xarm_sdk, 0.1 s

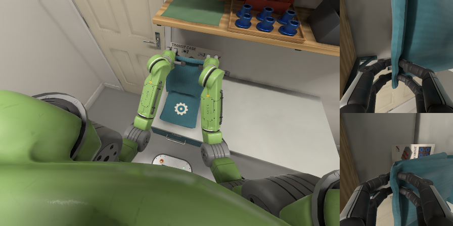R 654 -51 387, 89 0 -46, -46 0 -89, 4, tips 17 -12 145, 18 7 142, -18 9 144, -18 -10 144. L 653 155 388, 89 0 -45, -45 0 -89, 3, tips 19 8 143, 18 -11 145, -18 -12 146, -18 8 143. Base. Camera 93 17 827, 43 12 -90, 27 -96 0
right.set_servo_cartesian([653.6, -51.2, 387.0, -117.2, -0.1, -90.2])
right.set_gripper_position(24)
right.move_thumb(17.4, -12.2, 145.0)
right.move_index(18.4, 7.4, 142.3)
right.move_middle(-18.4, 8.9, 143.6)
right.move_ring(-18.4, -10.1, 144.5)
left.set_servo_cartesian([652.5, 155.1, 388.4, -117.0, -0.2, -90.2])
left.set_gripper_position(23)
left.move_thumb(19.4, 8.2, 143.0)
left.move_index(18.4, -11.2, 145.4)
left.move_middle(-18.4, -11.8, 145.5)
left.move_ring(-18.4, 8.2, 143.3)
base.move(0.0, 0.0, 0.0)

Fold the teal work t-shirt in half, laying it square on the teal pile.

right.set_servo_cartesian([674.6, -52.7, 385.9, -117.1, 0.1, -90.3])
right.set_gripper_position(0)
right.move_thumb(18.7, 13.8, 130.0)
right.move_index(18.4, -24.2, 121.7)
right.move_middle(-18.4, -24.7, 121.9)
right.move_ring(-18.4, 25.8, 120.5)
left.set_servo_cartesian([673.4, 153.5, 387.0, -116.9, 0.0, -90.3])
left.set_gripper_position(0)
left.move_thumb(18.4, -13.2, 130.6)
left.move_index(18.4, 25.2, 121.0)
left.move_middle(-18.4, 25.9, 120.9)
left.move_ring(-18.4, -24.9, 122.2)
base.move(-0.1, -0.2, 0.0)
